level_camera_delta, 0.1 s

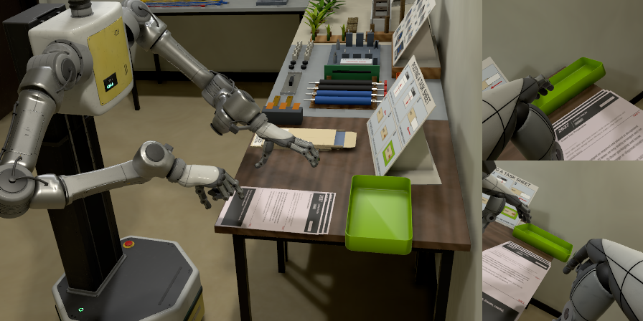R -108 871 1330, 35 92 15, 93 -32 -19, 57, tips 10 0 134, 16 98 136, 7 47 81, -11 43 72. L 65 893 1495, 12 98 -17, -92 18 34, 104, tips 6 39 115, 25 -143 112, 7 -143 112, -11 -143 108. Base. Camera 1000, -4 49 87, 100 7 0

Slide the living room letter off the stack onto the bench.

R553505505498502498487t502510500i500490500m500500500r500500500 L510538493491505516500t500499500i500500500m500500500r500500500 B500500500
